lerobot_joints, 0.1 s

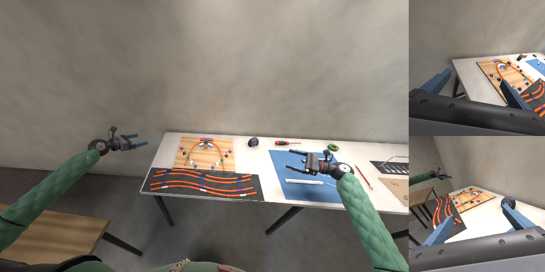R joints -6 38 12 105 114 -67 106, 649 -423 154, 44 88 -16, 90 -44 3, 110. L joints -6 56 -1 111 -87 33 -34, 715 442 172, 73 -59 -36, -59 -80 11, 110. Torso joints 767. Camera 141 7 750, 74 6 -67, 8 -100 0
{"right_j1.pos": -6.5, "right_j2.pos": 38.0, "right_j3.pos": 12.1, "right_j4.pos": 104.6, "right_j5.pos": 113.7, "right_j6.pos": -66.7, "right_j7.pos": 105.7, "right_grip.pos": 100, "left_j1.pos": -6.1, "left_j2.pos": 55.8, "left_j3.pos": -1.2, "left_j4.pos": 111.1, "left_j5.pos": -87.0, "left_j6.pos": 32.8, "left_j7.pos": -33.9, "left_grip.pos": 100, "t1.pos": 766.6}

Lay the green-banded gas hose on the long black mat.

{"right_j1.pos": -7.2, "right_j2.pos": 37.7, "right_j3.pos": 11.6, "right_j4.pos": 106.3, "right_j5.pos": 111.3, "right_j6.pos": -64.3, "right_j7.pos": 106.2, "right_grip.pos": 100, "left_j1.pos": -5.3, "left_j2.pos": 55.6, "left_j3.pos": -2.4, "left_j4.pos": 111.5, "left_j5.pos": -88.7, "left_j6.pos": 32.3, "left_j7.pos": -32.5, "left_grip.pos": 100, "t1.pos": 766.5}
